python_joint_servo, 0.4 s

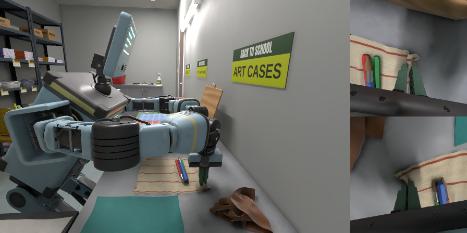R joints 135 38 -101 89 100 -81 -45, 583 -203 18, 0 7 -100, -100 -8 -1, 2. L joints 126 4 -89 71 92 -89 -20, 571 -33 18, 0 -5 -100, 100 7 0, 8. Torso joints 273. Base. Camera 495 -791 398, -3 97 -23, 100 3 2
right.servo_j([2.356, 0.664, -1.771, 1.559, 1.751, -1.421, -0.786])
right.gripper.move(0.002)
left.servo_j([2.207, 0.076, -1.545, 1.233, 1.602, -1.555, -0.340])
left.gripper.move(0.008)
torso.move(0.273)
base.move(0.000, 0.000, 0.000)

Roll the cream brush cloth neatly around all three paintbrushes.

right.servo_j([2.362, 0.681, -1.766, 1.585, 1.741, -1.411, -0.776])
right.gripper.move(0.001)
left.servo_j([2.216, 0.079, -1.547, 1.259, 1.591, -1.556, -0.327])
